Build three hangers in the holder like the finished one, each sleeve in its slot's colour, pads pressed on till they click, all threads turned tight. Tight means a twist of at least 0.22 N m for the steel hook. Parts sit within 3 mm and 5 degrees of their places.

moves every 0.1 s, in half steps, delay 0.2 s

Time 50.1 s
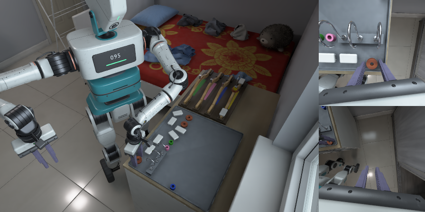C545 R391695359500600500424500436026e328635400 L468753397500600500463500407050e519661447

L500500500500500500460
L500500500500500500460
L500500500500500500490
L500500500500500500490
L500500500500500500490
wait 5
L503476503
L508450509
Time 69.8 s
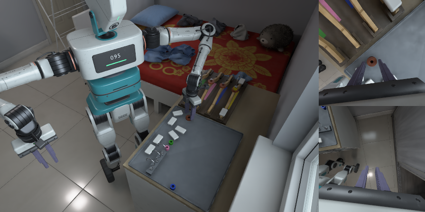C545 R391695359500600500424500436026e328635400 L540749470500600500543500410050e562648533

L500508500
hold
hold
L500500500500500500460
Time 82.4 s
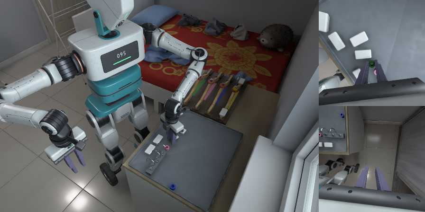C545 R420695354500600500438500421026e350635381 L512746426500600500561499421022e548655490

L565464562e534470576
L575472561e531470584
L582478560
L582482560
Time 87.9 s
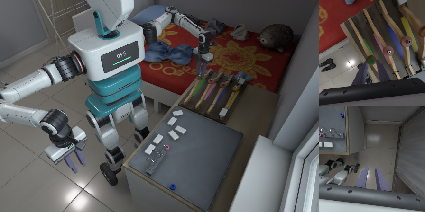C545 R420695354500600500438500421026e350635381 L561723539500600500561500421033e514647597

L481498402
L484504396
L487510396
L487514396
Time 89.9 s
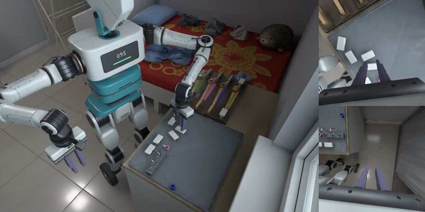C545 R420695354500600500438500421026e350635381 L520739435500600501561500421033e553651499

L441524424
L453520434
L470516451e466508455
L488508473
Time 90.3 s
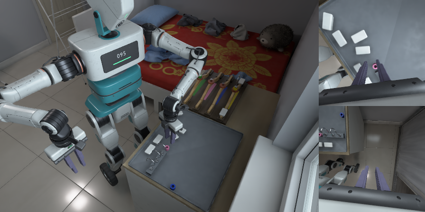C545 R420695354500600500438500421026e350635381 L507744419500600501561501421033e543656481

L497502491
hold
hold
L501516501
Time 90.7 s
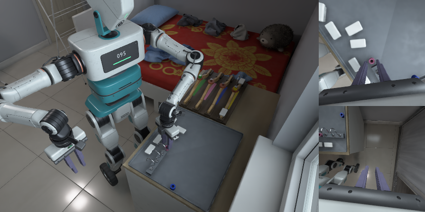C545 R420695354500600500438500421026e350635381 L505745415500600500561500421033e540656478

L501530501
L500534500
L501530499
L500520500
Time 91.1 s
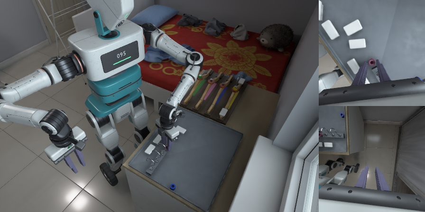C545 R420695354500600500438500421026e350635381 L506750415500600500561500421033e539659478

L500508500
hold
hold
L500500500500500500467
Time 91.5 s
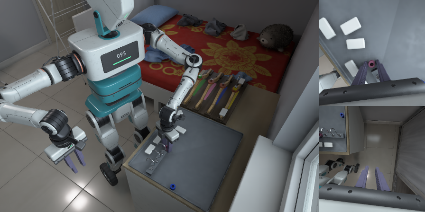C545 R420695354500600500438500421026e350635381 L506753415500600500561500421033e539661478

hold
hold
hold
hold
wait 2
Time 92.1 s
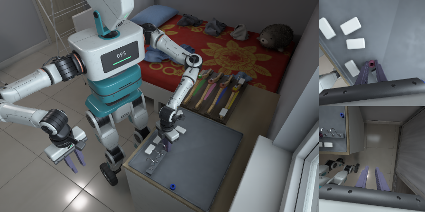C545 R420695354500600500438500421026e350635381 L506753415500600500561500421022e539661478

hold
L510484513
L521468530
L534462553
L545464573e552468572
L553466582e552466583
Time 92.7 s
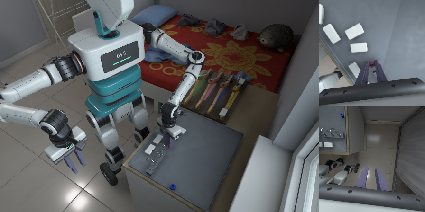C545 R420695354500600500438500421026e350635381 L510747422501600500561499421022e545657485

L555470586e545474587
L553474587e538478591
L555476586e531478595
L555478586e523478600
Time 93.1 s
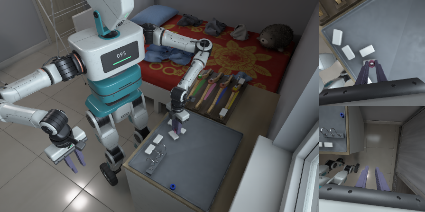C545 R420695354500600500438500421026e350635381 L520741438500600499561499421022e553652499

L555478586e515480599
L555480586e508482603
L555480586
L555480586
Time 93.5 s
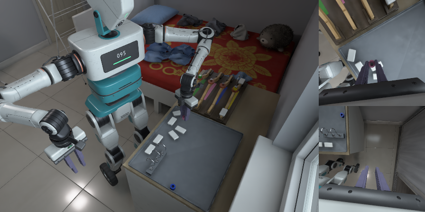C545 R420695354500600500438500421026e350635381 L534735460500600499561499421022e558646528

L555480586
L556482587
L555482586
L555482586
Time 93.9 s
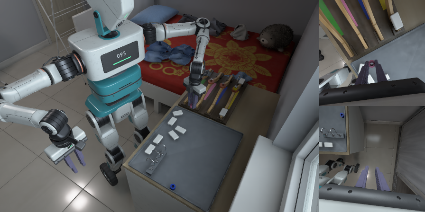C545 R420695354500600500438500421026e350635381 L546731480500600499561500421022e554645552

L556484587
L556484587
L556484587
L556484587
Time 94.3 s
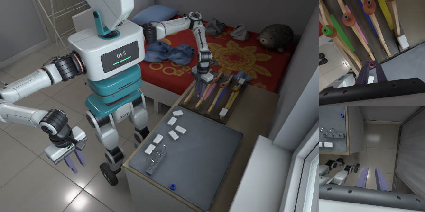C545 R420695354500600500438500421026e350635381 L558727499500600499561500421022e544645572

L553484585
L548488576
L543490565e468508528
L531492550
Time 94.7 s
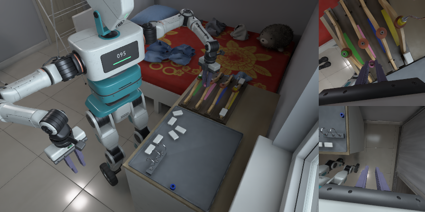C545 R420695354500600500438500421026e350635381 L570723518500600499561500421022e534645583

L523494536
L515496524
L508496514
L504498507
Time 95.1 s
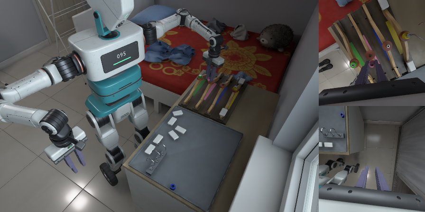C545 R420695354500600500438500421026e350635381 L575722526500600500561500421022e531646586

hold
hold
hold
L507502504
L515504510
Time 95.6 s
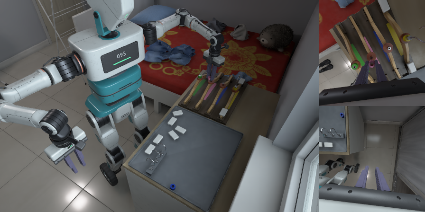C545 R420695354500600500438500421026e350635381 L576722528500600500561500421022e530646587

L517508512
L513510510
L507510507
L503508503
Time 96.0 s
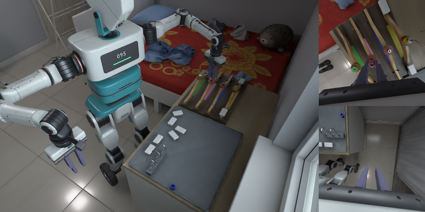C545 R420695354500600500438500421026e350635381 L578723529500600500561500421022e531646587

L500508500
L500508497
hold
L500500500
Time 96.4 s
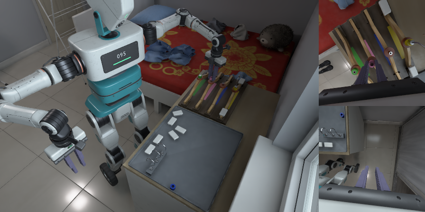C545 R420695354500600500438500421026e350635381 L579725530500600500561500421022e531646587

hold
L500500500
L500502500
L500510500
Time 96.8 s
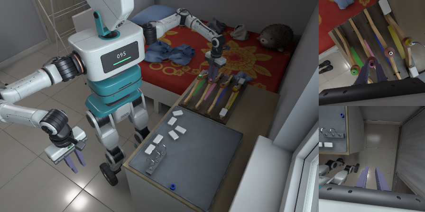C545 R420695354500600500438500421026e350635381 L579725530500600500561500421022e531646586

L500518500500500500511
L500516500
hold
hold
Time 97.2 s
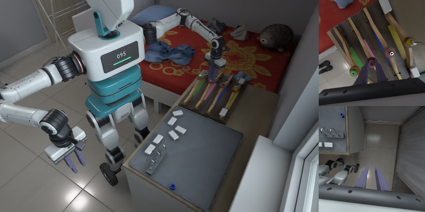C545 R420695354500600500438500421026e350635381 L579728530500600500561500421022e531646586

hold
hold
hold
L500500500
hold
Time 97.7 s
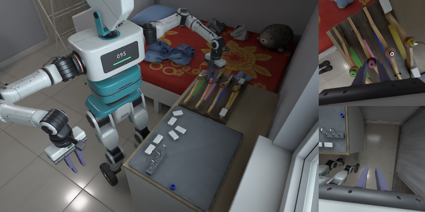C545 R420695354500600500438500421026e350635381 L579728530500600500561500421033e531646586

hold
L500480497
L499460490
L496462470
L495476446
L495498422
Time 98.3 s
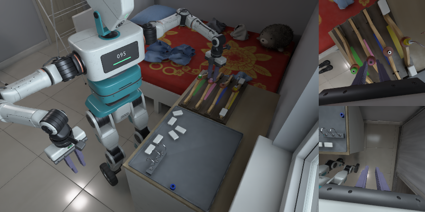C545 R420695354500600500438500421026e350635381 L579722527500600500561500421033e532646585

L492520414
L494536433
L498538463
L499524484
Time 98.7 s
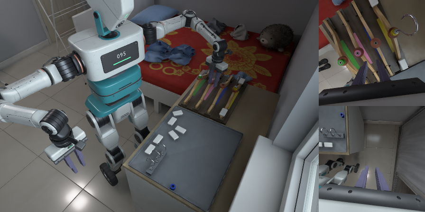C545 R420695354500600500438500421026e350635381 L578725511500600501561500421033e542645575

hold
hold
hold
B500500497
B500500487
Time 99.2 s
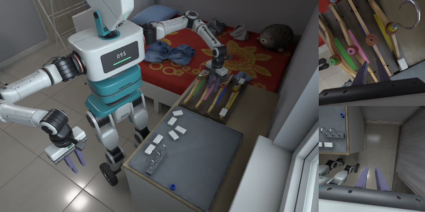C545 R420695354500600500438500421026e350635381 L577728509500600500561500421033e543645573

B500500473
R497500500 L500500497 B500500460
B500500448
R497500500 L499500499 B500500439
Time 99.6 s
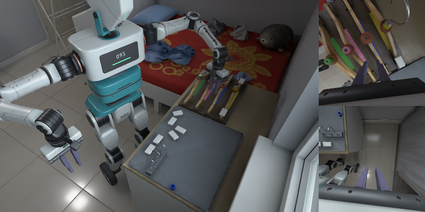C545 R412695355500600500434500425026e341635387 L578728500500600500556500417033e549645565

B500500433
B500500430
B500500429
L500500500 B500500430
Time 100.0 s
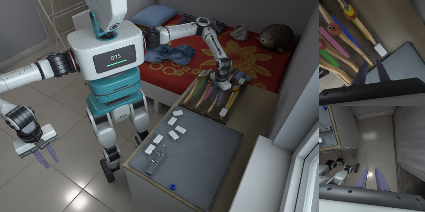C545 R388695360500600500422500437026e326636402 L576728475500600500542500409033e558645546

B500500435
B500500443
B500500453
B500500464
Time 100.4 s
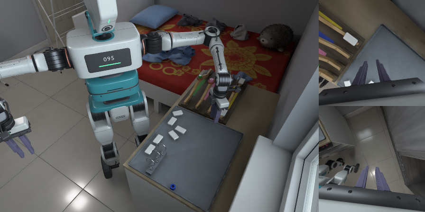C545 R357695373500600500410500457026e305636431 L567728440500600500519500402033e566645511

R501500499 L501500501 B500500478
B500500491
R504500499 L503500503
R503500500
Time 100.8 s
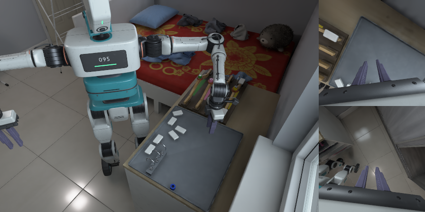C545 R346695380500600500406500466026e301636440 L561728427500600500510500400033e567645501

L500500500
hold
hold
hold
L485504481500492500500
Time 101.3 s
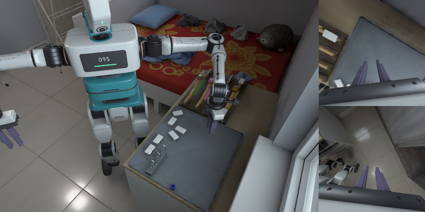C545 R346695380500600500406500466026e301635440 L561728427500600500510500400033e567645501

L468510461500484500500
L453516440500476500500
L444520424500468500500
L437520417500466500500
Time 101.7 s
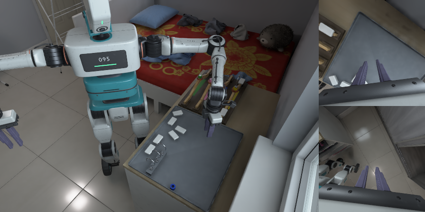C545 R346695380500600500406500466026e301635440 L555730420500600500521500402033e567646492

L435520418500466500500
L435520418500466500500
L435520418497466500500e467508405
L435520418497464500500
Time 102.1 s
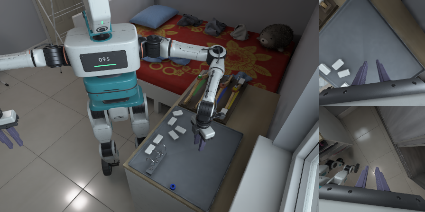C545 R346695380500600500406500466026e301635440 L541735401500600501546501411033e563649470

L437520417499464501500
L435522418500466500500
L437520417499466499500
L437520417497466500500
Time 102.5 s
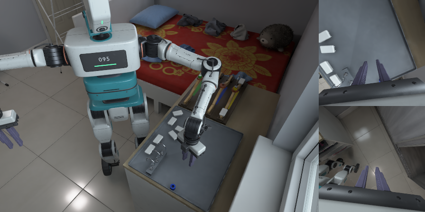C545 R346695380500600500406500466026e301635440 L527740382500600501568501427033e552652449

L438518421497468500500e428514431
L449516435499474501500
L464512451497480500500
L482506476499490499500
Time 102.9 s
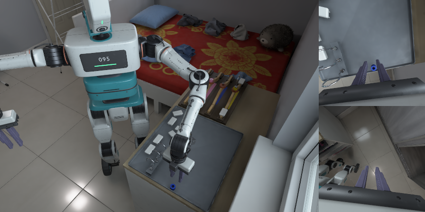C545 R346695380500600500406500466026e301635440 L514744365500600501584501445033e537656434

L496500493
L501500499
hold
L501502499
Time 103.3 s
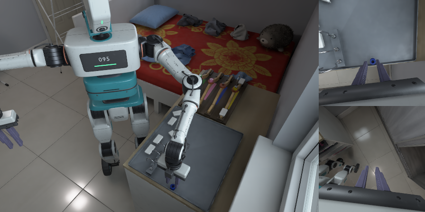C545 R346695380500600500406500466026e301635440 L511745362500600500586500449033e533657431

L506514500
L507530502
L506536500
L501532499
L499518499
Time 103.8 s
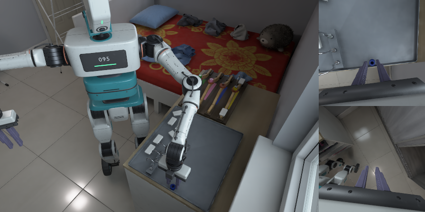C545 R346695380500600500406500466026e301635440 L512749362500600500586500449033e532660431

L500508500499498501500
hold
L500500500500500500500
hold
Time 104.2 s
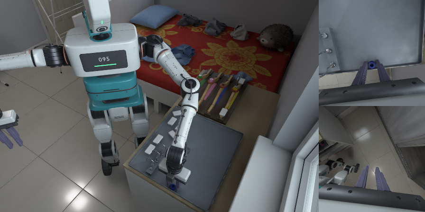C545 R346695380500600500406500466026e301635440 L512753362500600500586500450033e531661431

L500500500500500500467
hold
hold
hold
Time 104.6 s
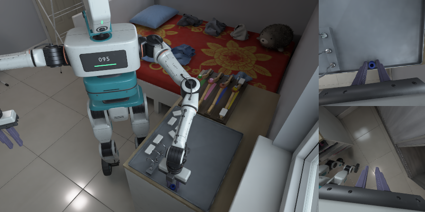C545 R346695380500600500406500466026e301635440 L512753362500600500586500449033e531661431

hold
hold
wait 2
L500482500
L500464500
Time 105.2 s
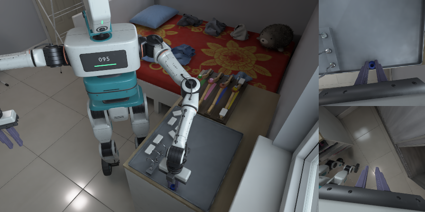C545 R346695380500600500406500466026e301635440 L512753362500600500586500450023e531661431

L500454500
L499456501
L500472500e506480500
hold
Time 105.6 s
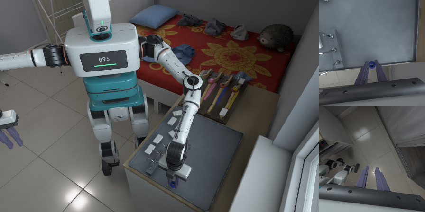C545 R346695380500600500406500466026e301635440 L512744362500600499586500449023e534657432

L500500500
hold
B500500501
B500500507
B500500517
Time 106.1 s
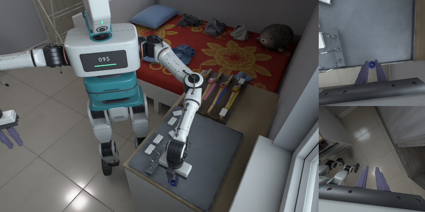C545 R346695380500600500406500466026e301635440 L512743362500600500586500450023e534656432

B500500530
R503500500 L503500500 B500500542
R504500499 B500500552
L501500501 B500500560
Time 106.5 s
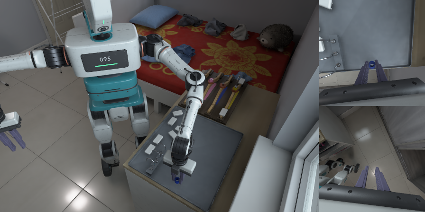C545 R354695375500600500409500460026e306635429 L521743368500600500590500456023e539656441

B500500566
L501500501 B500500571
B500500574
B500500574
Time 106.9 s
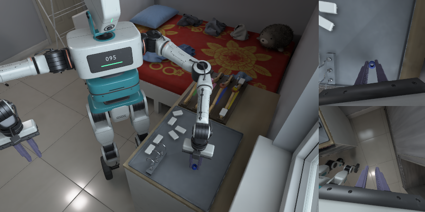C545 R379695363500600500418500443026e323635406 L544743389500600500596500474023e548656465

B500500572
R500500500 B500500569
B500500563
B500500555
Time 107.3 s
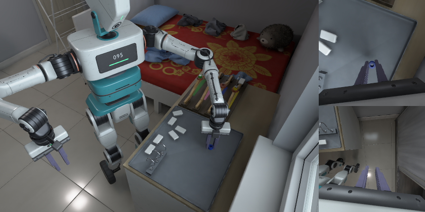C545 R407695356500600500431500427026e340635389 L563743414500600499600500493023e552656486

B500500545
L499500499501500499500 B500500535
R497500500 B500500523
B500500511
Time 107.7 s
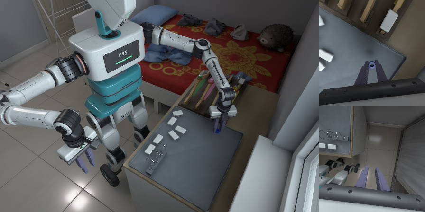C545 R434695354500600500446500416026e363635373 L576743441500600499599500512023e551656511

R496500498 L499498496
hold
hold
hold
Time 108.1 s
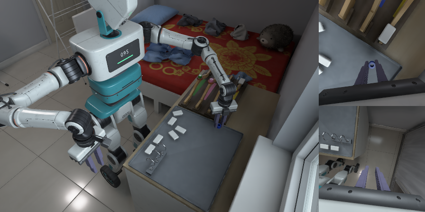C545 R437695354500600500448500414026e365635372 L578743445500600500599500515023e551656513

L505488517
L511474537
L517466564
L522466584
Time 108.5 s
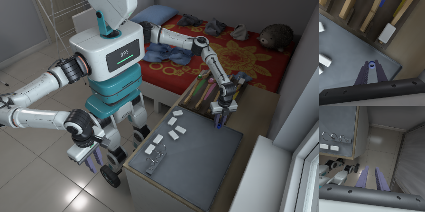C545 R437695354500600500449500414026e365635372 L578741448501600500599499515023e552654517

L525470592
L528472595e504478582
L528474595
L526476597
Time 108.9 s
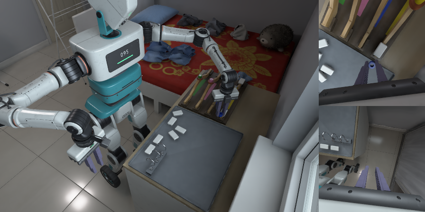C545 R437695354500600500449500414026e365635372 L583734464501600499599499515023e554651532

L526476597
L526476597
L526478597501500501500
L526480594
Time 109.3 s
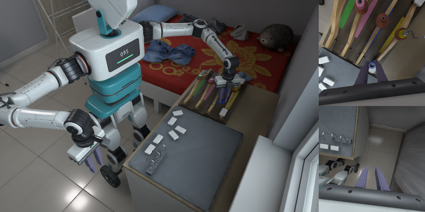C545 R437695354500600500449500414026e365635372 L588729485500600499599500515023e552647550

L524482583
L520484570
L516488554
L510492540
